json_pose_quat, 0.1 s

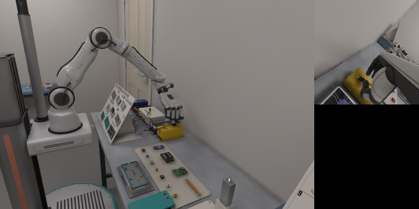R 664 -129 99, 0 -3 -100, 23 -97 3, 8, tips 24 46 154, 25 88 157, 9 61 105, -14 57 94, -31 55 85. Base. Camera 96 -1029 590, 42 84 -33, 90 -44 4
{"arm": {"position": [0.664, -0.129, 0.099], "rotation": [0.018, 0.993, 0.117, -0.001], "gripper": 0.008, "thumb": [0.024, 0.046, 0.154], "index": [0.025, 0.088, 0.157], "middle": [0.009, 0.061, 0.105], "ring": [-0.014, 0.057, 0.094], "little": [-0.031, 0.055, 0.085]}, "base": [0.000, 0.000, 0.000]}

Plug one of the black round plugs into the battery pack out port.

{"arm": {"position": [0.665, -0.129, 0.080], "rotation": [0.018, 0.993, 0.118, 0.004], "index": [0.025, 0.088, 0.156], "middle": [0.009, 0.062, 0.105], "ring": [-0.014, 0.057, 0.093], "little": [-0.030, 0.055, 0.085]}}
